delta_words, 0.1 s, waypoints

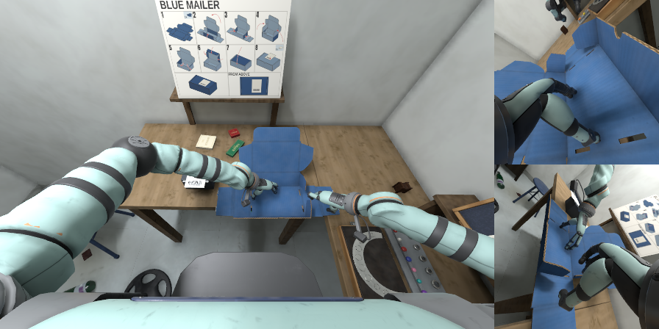R 249 570 251, -2 97 25, -82 -16 55, 37, tips 13 3 99, 13 69 92, 5 37 63. L 69 648 325, 2 100 1, -95 2 -31, 81, tips 14 7 103, 18 -88 105, 3 -90 105. Base. Head 0 52. Camera 662, 0 80 59, 100 0 0

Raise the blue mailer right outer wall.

R right 4 down 2 near 3 tipaway 12 cw 12 tipleft 3 close 10t500509498i500495498m500500499 L left 2 down 8 near 4 tipnear 1 tipleft 1 close 1t501500500i499499500m500506502 B500500500 E499500
